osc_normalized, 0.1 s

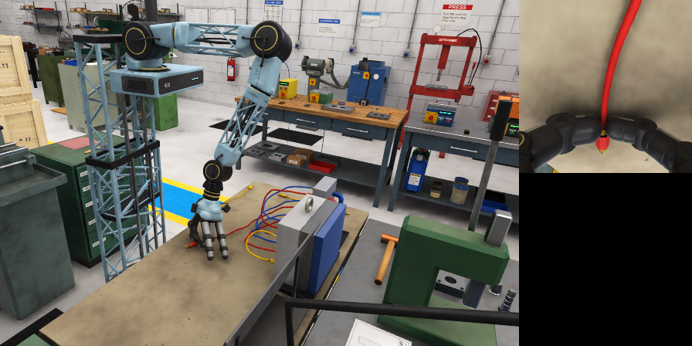R 399 -248 6, -13 -31 -94, 86 -51 5, 2, tips 0 -16 158, 30 125 157, 0 10 161, -30 124 157. Base. Camera 925 -1160 746, -29 87 -40, 94 34 5

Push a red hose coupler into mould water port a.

[0.000, 0.000, 0.000, 0.000, 0.000, 0.000, 1.00, 0.000, 0.026, -0.011, 0.000, -0.019, 0.019, 0.000, -0.033, -0.018, 0.000, -0.013, 0.012, 0.000, 0.000, 0.000]
